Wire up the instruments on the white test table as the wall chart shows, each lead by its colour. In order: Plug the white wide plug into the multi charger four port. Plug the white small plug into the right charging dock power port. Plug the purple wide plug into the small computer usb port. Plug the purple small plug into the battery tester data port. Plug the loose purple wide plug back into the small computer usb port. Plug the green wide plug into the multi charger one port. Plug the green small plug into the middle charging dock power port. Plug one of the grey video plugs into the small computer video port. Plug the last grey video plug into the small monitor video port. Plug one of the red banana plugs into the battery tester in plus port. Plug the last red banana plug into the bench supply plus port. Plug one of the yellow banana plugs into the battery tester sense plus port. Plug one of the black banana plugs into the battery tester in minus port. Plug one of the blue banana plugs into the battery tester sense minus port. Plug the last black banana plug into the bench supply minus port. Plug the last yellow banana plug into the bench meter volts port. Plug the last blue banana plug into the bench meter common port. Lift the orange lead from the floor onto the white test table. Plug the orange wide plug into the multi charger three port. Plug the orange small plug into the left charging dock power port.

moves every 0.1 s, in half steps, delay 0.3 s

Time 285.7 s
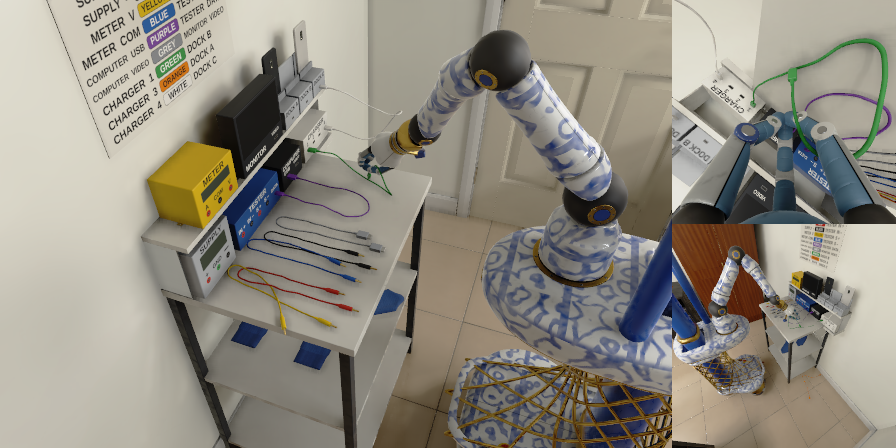C542 R508711538449571549458529414000t500495649i507504649m496504649e562604459

R550514435463552496500
R552514434461552494500
R552514434459550493500
R551518433459548493500
R548524433461548492500
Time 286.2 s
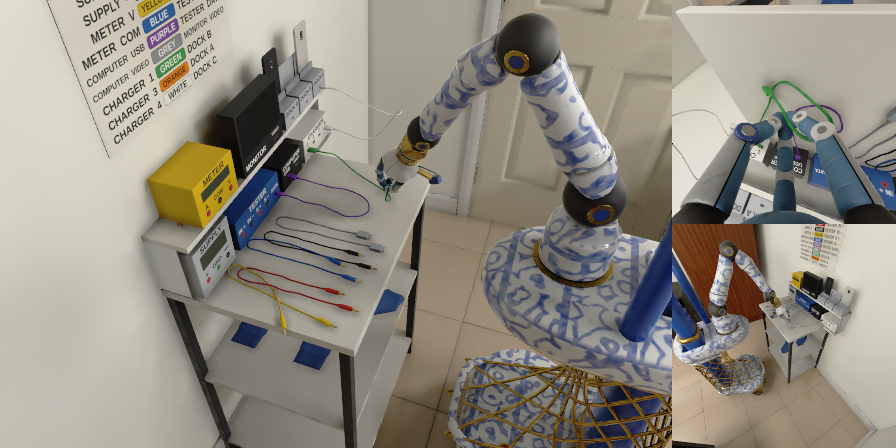C542 R522717520475588541418503443000t500495649i507503649m496505649e572597458

R545530437462546490500
R537532447466538491500
R528528461472530493500
R518520474481522495500
R510514485488514496500
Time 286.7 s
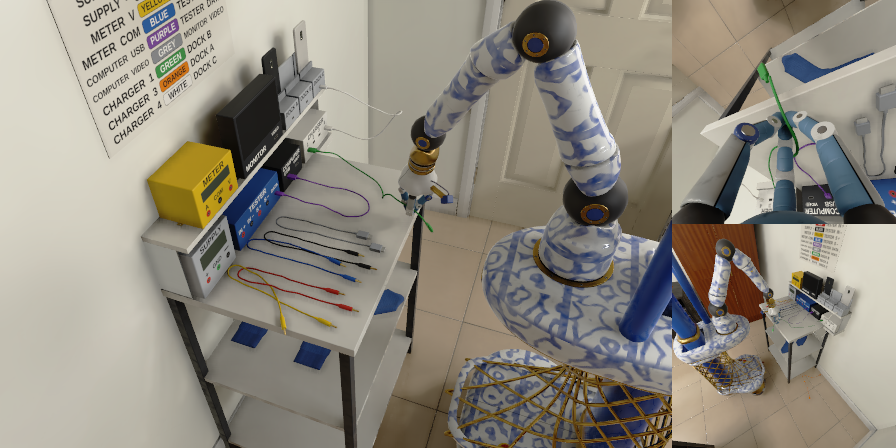C542 R535722504493598518402496481000t500495649i507504649m496505649e578595464

R504508495494506498500
hold
hold
hold
hold
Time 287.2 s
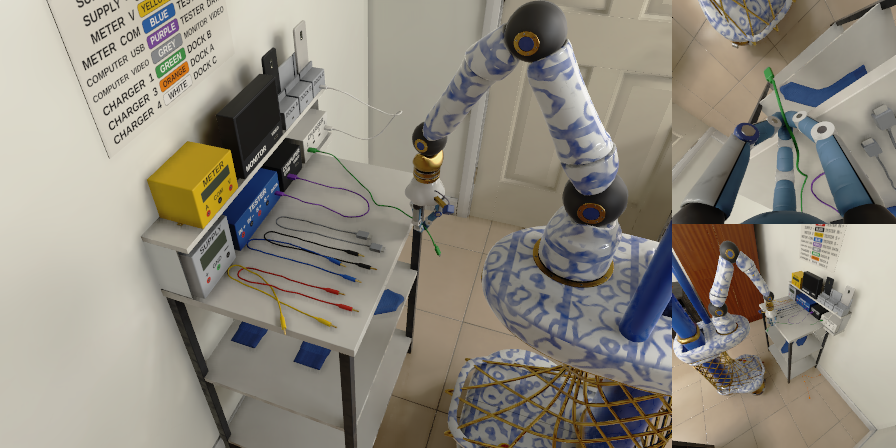C542 R541728495500600501400500503000t500495649i507503649m496505649e577597468

hold
hold
hold
hold
hold
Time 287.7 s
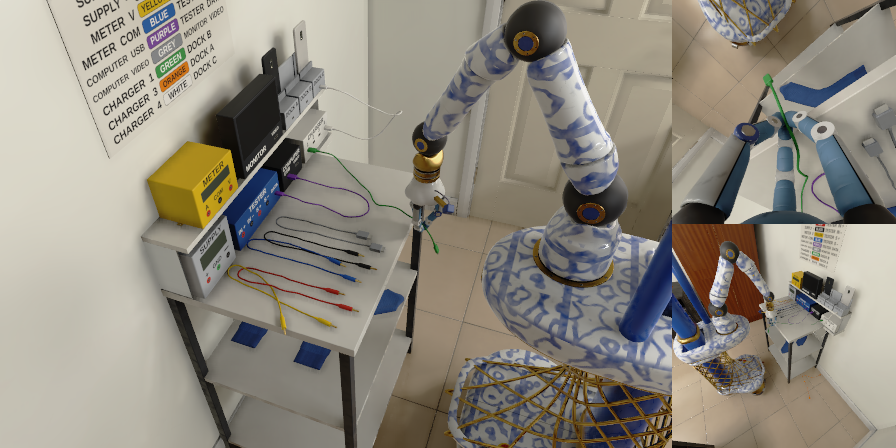C542 R541728495500600500400500503000t500495649i507503649m496505649e577597468

hold
hold
hold
hold
hold
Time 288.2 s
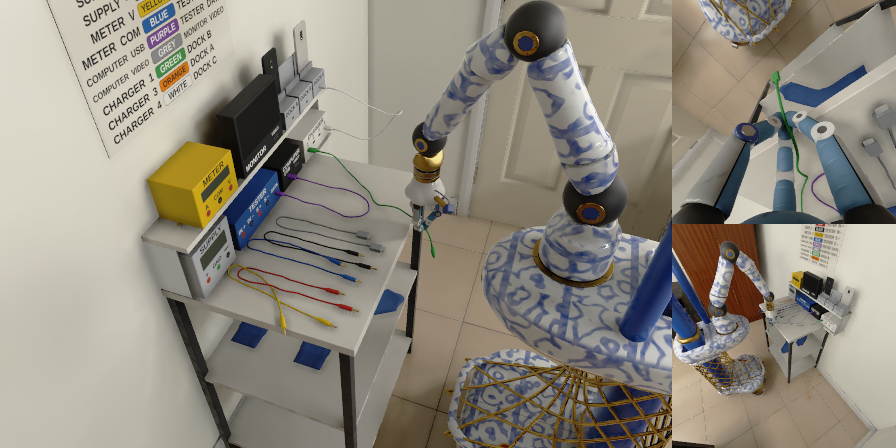C542 R541728495500600500400500503000t500495649i507503649m496505649e577597468

R493500502
R485500509
R476502514
R471504518
R467504519
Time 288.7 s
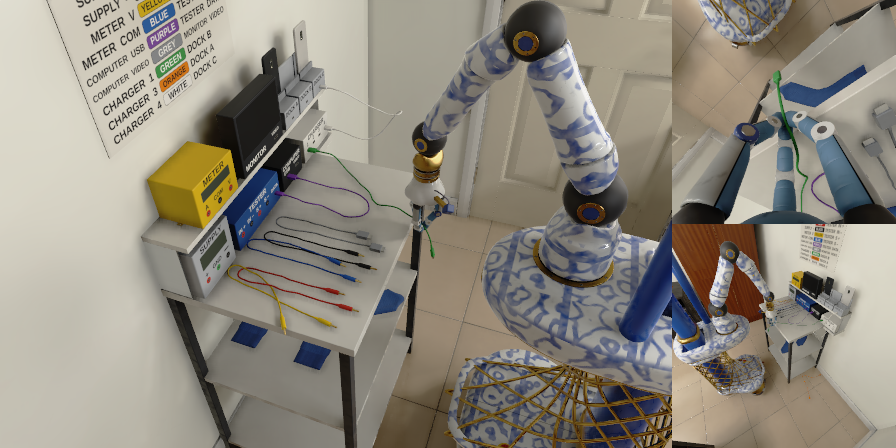C542 R540728495500600500400500503000t500495649i507503649m496505649e576597468

R467502519
R475502516
R485502509
hold
hold
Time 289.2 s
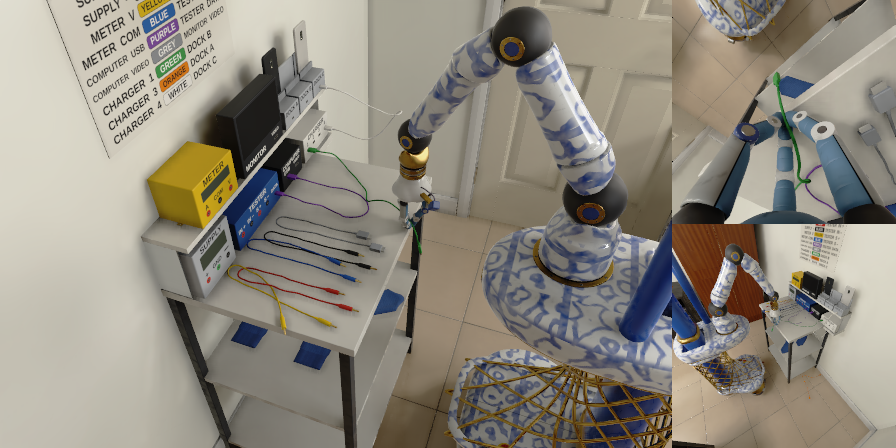C542 R534728499500600500400500503000t500495649i507503649m496505649e572600471

hold
R499498502t500515491i483490488m517488488
Rt500505495i492496493m507494493
Rt500489499i504503497m493502497
Rt500485499i510507498m487506498
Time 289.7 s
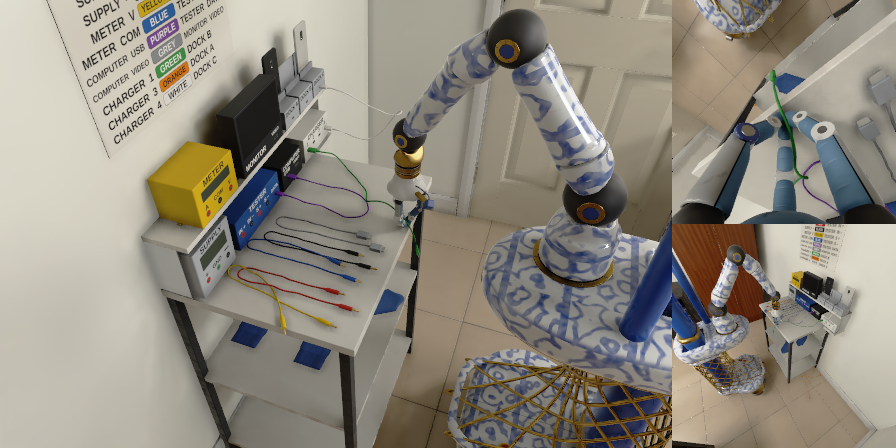C542 R531729501500600500400500503000t500495649i507504649m496505649e571601471

R500494500t500488499m488506500
R500486500499502502500
R504476495501508506500
R512470489503516512500
R523476477503524515500i501500500
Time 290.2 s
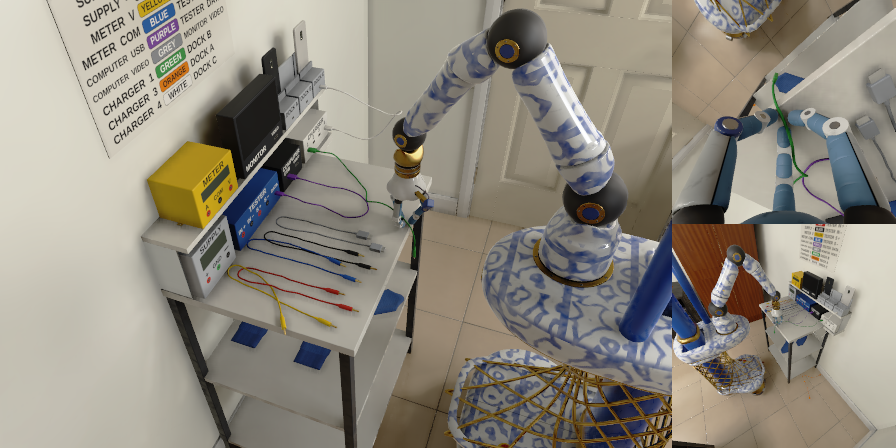C542 R531728501500600500400500503018t500481647i514508646m486508646e571601471

R531490471502528517500
R529510470502526517500
R526524474503520515500
R514518486501512508500
R507506495
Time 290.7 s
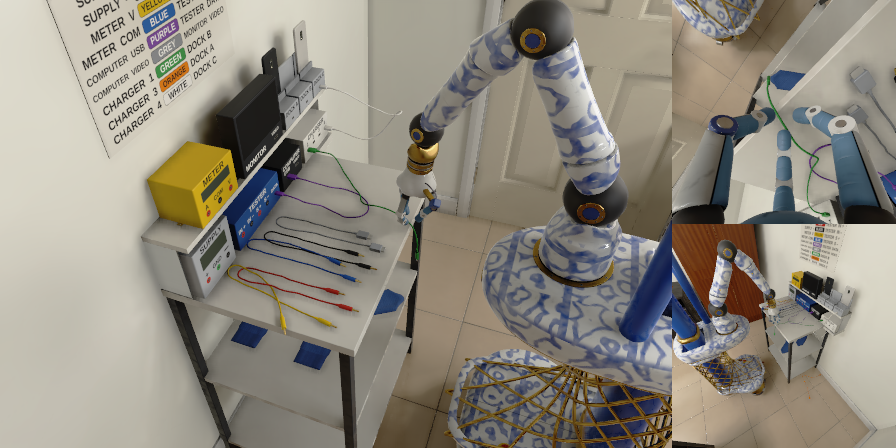C542 R534723497490599503402489519024t500480647i518510646m483510647e580595467

hold
R500500500500500500500
hold
hold
hold
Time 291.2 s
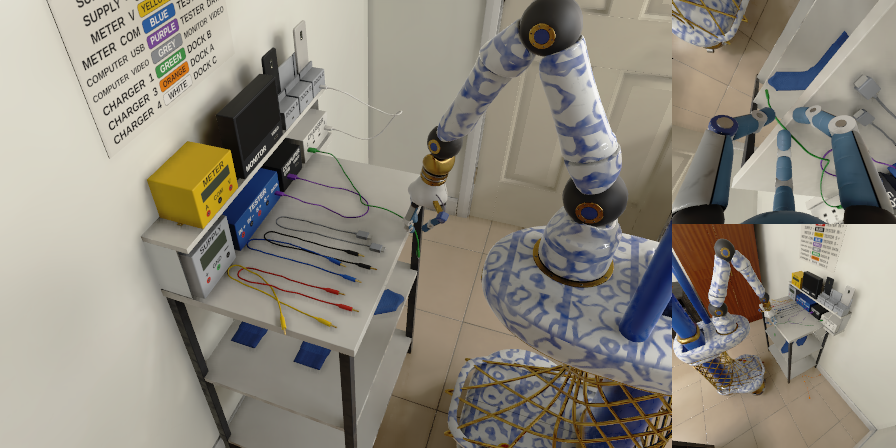C542 R538726494483598505406482528024t500480647i518510646m483510647e582594467

R505508504499502502500
R511522509496502505500
R520542516494506508500
R528558522491508511500
R528560525492508514500
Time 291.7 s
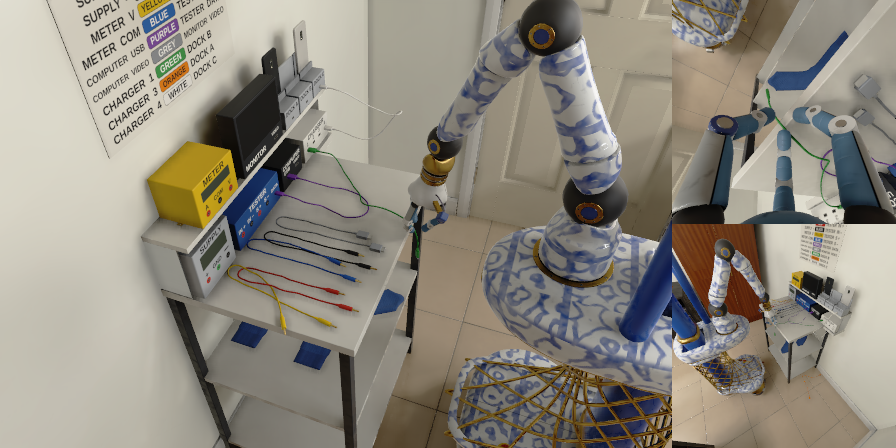C542 R538727494483598505406482529024t500480647i518510646m483510647e582594468

R527552521492508514500
R519536515494506511500
R511522509
R505510504
R500502500499500502500
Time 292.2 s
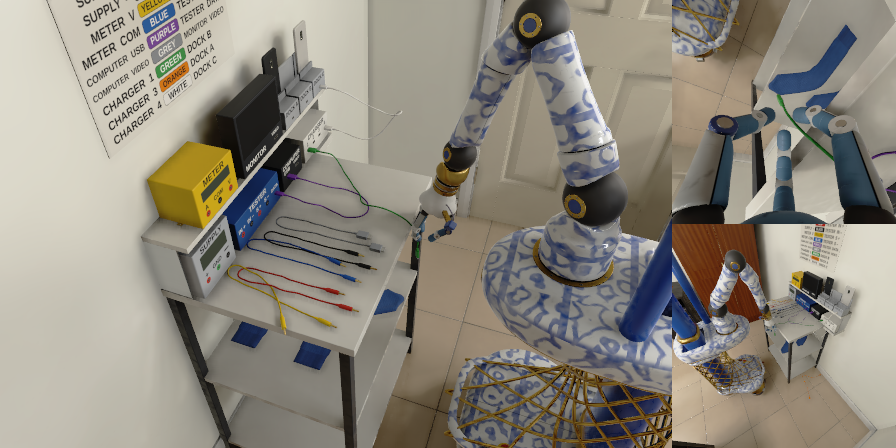C542 R544740499474597500410476536024t500480647i518510646m483510647e588603493

R500500500
hold
R500502500500500503500
R500516500500500510500
R499530502498500519500e568560585
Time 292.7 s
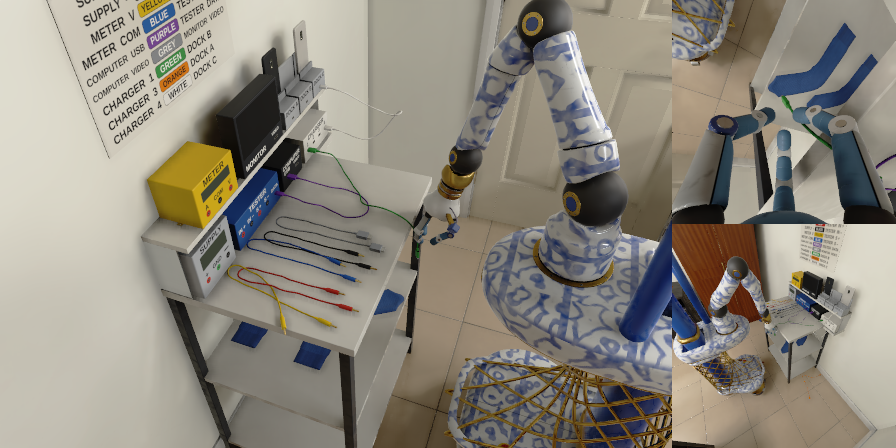C542 R545743500471596498411474538024t500480647i518510646m483510647e591607499

R496542502496500527500e595594609
R490544503498502532500e600612603
R484540500500502523500e562596570
R483534499e519562538
R487524497
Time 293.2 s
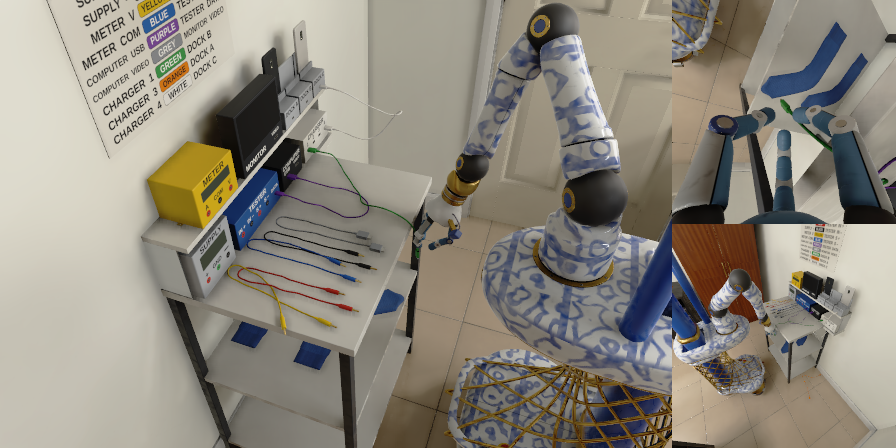C542 R544749501460592497415464538024t500480647i518510646m483510647e602617514

R493514499
R497506500
hold
hold
hold
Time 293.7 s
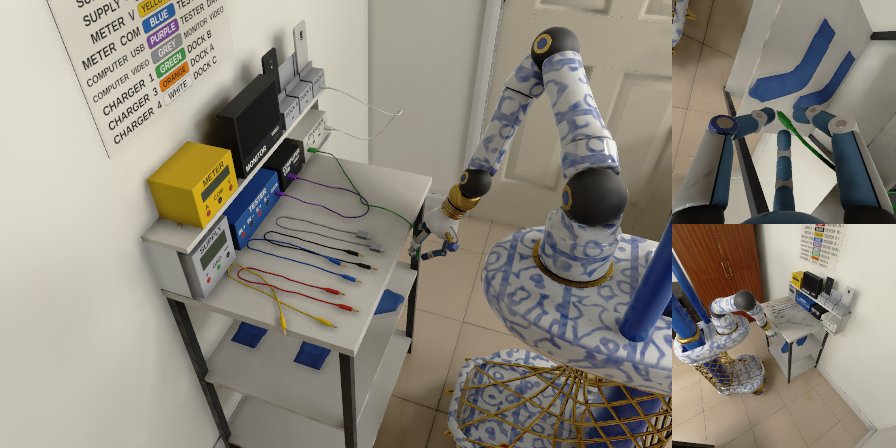C542 R541756501452587497419456539024t500480647i518510646m483510647e609632524

R502498501t500505500i496498500m505497500
R503498502
Rt500505500i496498500m505497500
Rt500505500i496498500m505497500
Rt500505500i496498500m505497500
Rt500505500i496497500m505497500
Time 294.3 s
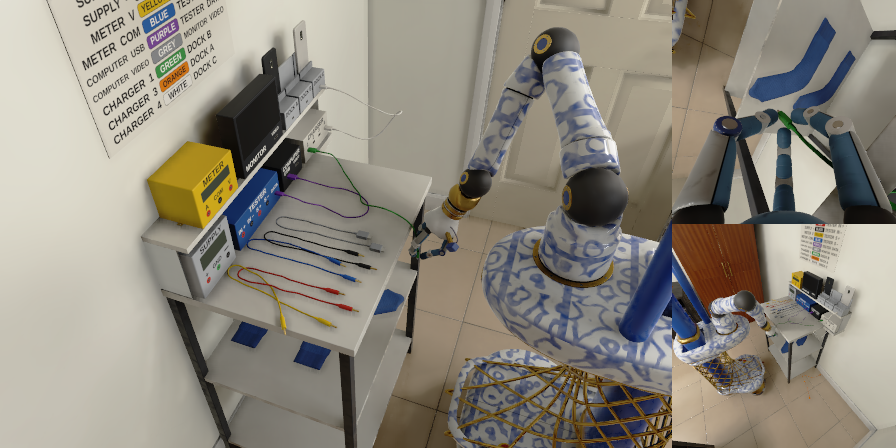C542 R541756501452587498419456539016t500484647i515509647m486508647e609632524

Ri500499500m506497499
Rt500502498i497498498m504498497
Rt500505497i492496496m506496496
Rt500505497i491495495
hold
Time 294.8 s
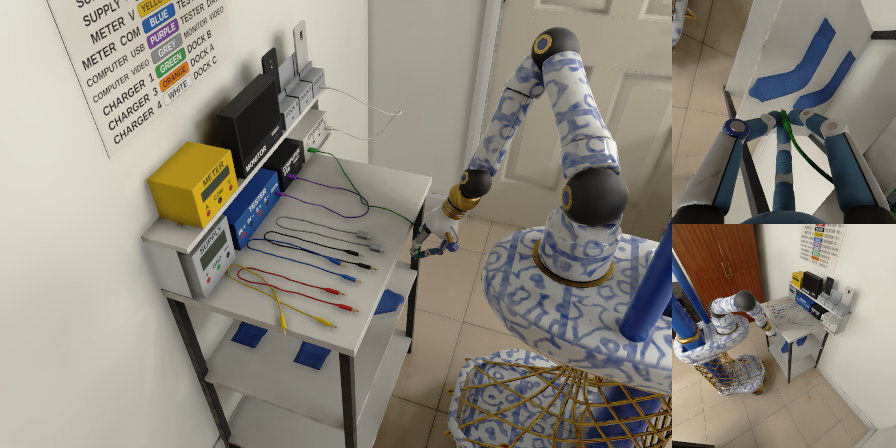C542 R541756501452587498419456539006t500490647i512507647m493504647e609632524

Rm505498498
Ri494495497
hold
hold
R503488500t500507497i491493495m507497496
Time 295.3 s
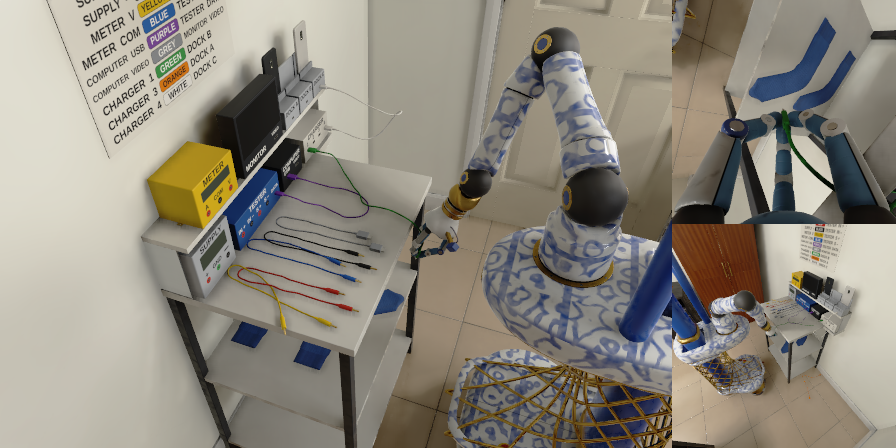C542 R541756501452587498419456539003t500490646i510507646m493503646e609632524

R504474498t500513493i483489489m515493490
R504448498t500520488i476484481m523488482
R508430499500498500500i476484481
R521430499497484498500i476484481
R534440502497468495500m520489484
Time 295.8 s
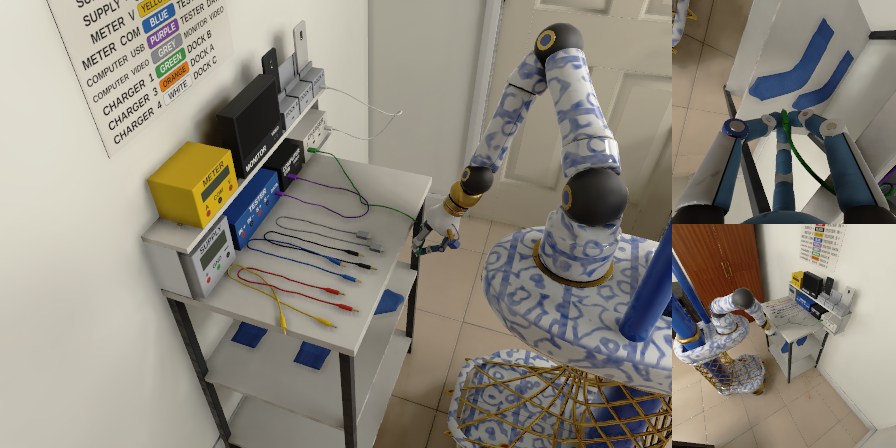C542 R542753501452587498419456539001t500491646i510506646m495503645e610630523

R543438511502456491500
R545432521510446487500
R533430532523440487500
R514432544533436491500
R493436553539436496500
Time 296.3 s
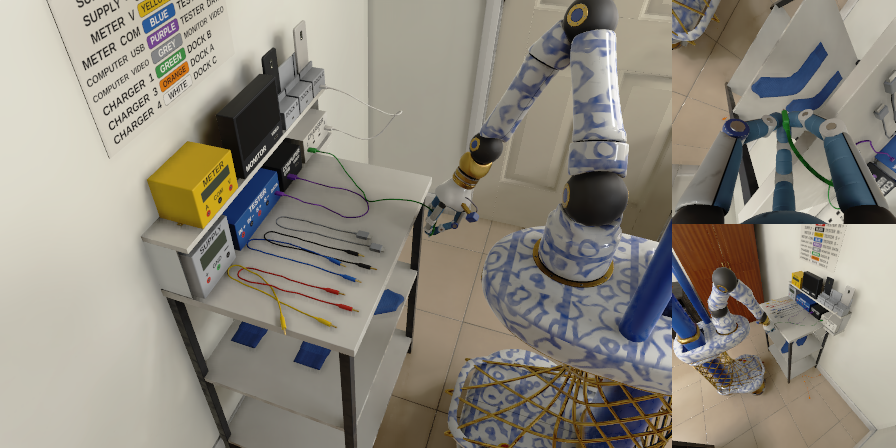C542 R549735502458590488410460518000t500492646i510506646m496502645e616610508

R474442558544438499500
R455448566547440505500
R441452571548442507500t501519488i476483480m520490485
R430454575550444511500
R423458577552446516500
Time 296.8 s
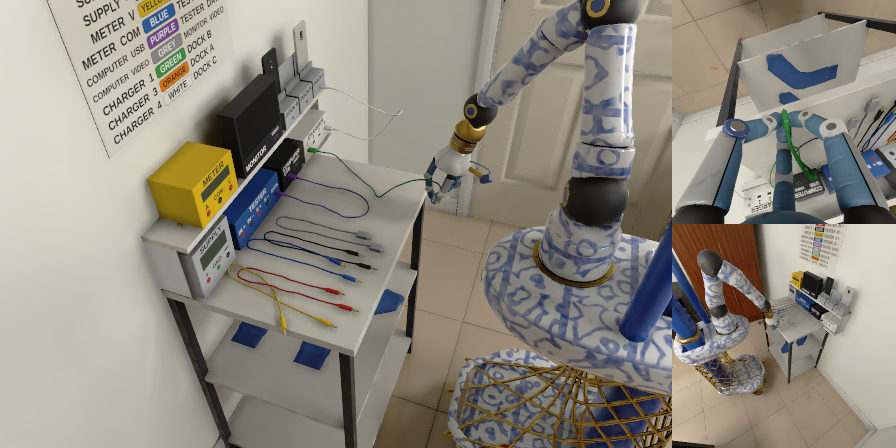C542 R550720513467594496414468461000t500492646i510506646m496502645e615597490

R416460579552448518500
R414462580552450521500
R411462580554452522500
R410462581555454524500
R408462580557456525500
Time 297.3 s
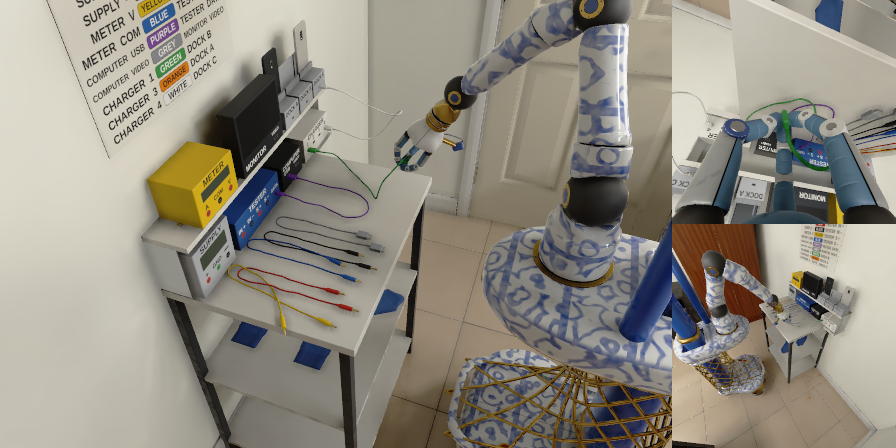C542 R529707535451585520453493412000t500492646i509506646m496503645e613598492

R409462579558458526500
R410462574561460526500t501519488i477482480m519490486e473550553
R413464571563464527500t501519488e468558553
R412468568564468528500t501519488e460564553
R415472565566470527500t501519488e454572551
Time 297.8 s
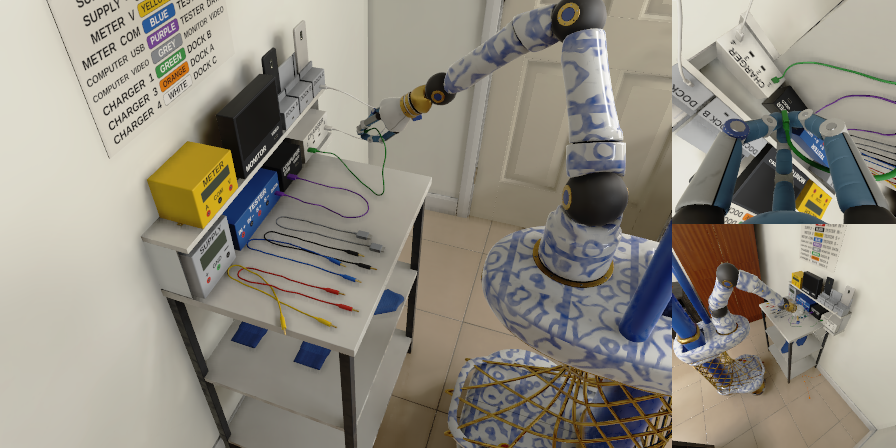C542 R507697555428562530487530406000t500492646i510506646m496503645e609608505

R425482553560476525500t501519488i476482480e454572542
R440490539549482521500t501519488e458566533
R459496526534490515500t501519488m518491487e470550522
R475498516521496509500t501520487i476482479
R489500507511498506500t501520487
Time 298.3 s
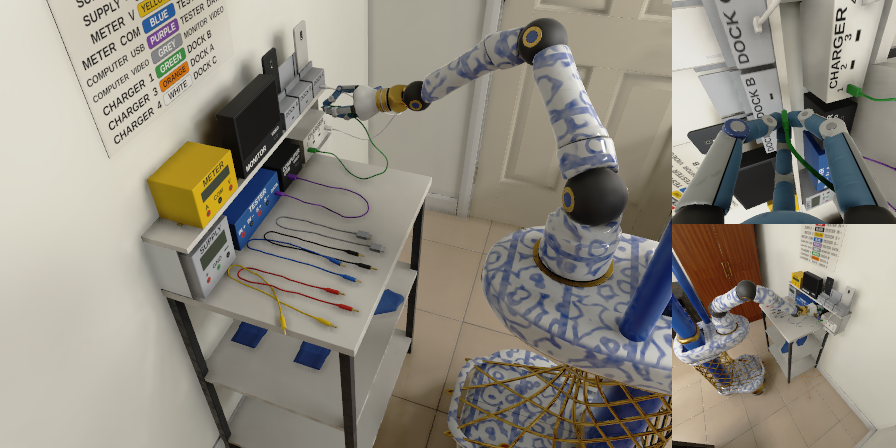C542 R482688573408524530500578437000t500492646i510505646m496503645e600625519

Rt502520487
Rt502520487i476482480
Rt502520487
R500502500499502502500t502520487m517491488
R492502501498506506500t502520487
